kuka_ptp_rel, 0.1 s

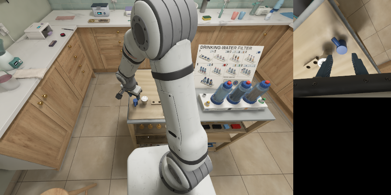R joints -27 24 124 -23 29 83, 477 170 91, 17 -12 -98, 58 81 0, 45. Torso joints 499. Base. Camera -2 142 703, 60 -6 -80, -10 -100 0

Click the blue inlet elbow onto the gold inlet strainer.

PTP_REL {A1 -0.06, A2 0.51, A3 0.04, A4 -0.38, A5 -0.49, A6 0.49}
